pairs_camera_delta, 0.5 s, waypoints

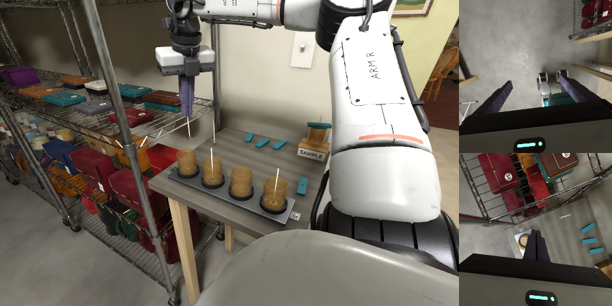R -122 -122 588, -14 70 70, 87 -26 43, 1. L -378 102 -55, 0 86 52, 48 -45 75, 128. Base. Head -61 31. Camera 388, 0 -86 -52

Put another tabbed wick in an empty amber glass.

R: position x=-2 y=+30 z=-48 rotation rx=-0.6 ry=+0.0 rz=+0.0 grip=-1 | L: position x=+0 y=+0 z=+0 | base forward=+0 left=+0 turn_left=+0.0
